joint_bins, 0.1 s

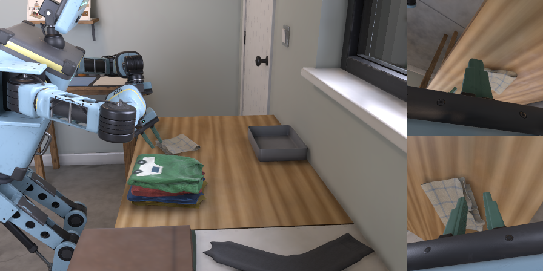R joints 112 40 -93 132 -128 83 -9, 458 -114 54, 46 11 -88, -86 -20 -47, 26. L joints 101 48 -69 129 -96 80 2, 418 115 100, 9 -39 -92, 97 25 -1, 0. Torso joints 362. Base. Camera 392 -1480 602, 17 92 -36, 98 -18 0

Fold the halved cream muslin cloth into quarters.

128 128 128 128 129 128 128 59 128 128 128 128 128 128 128 1 128 128 128 128
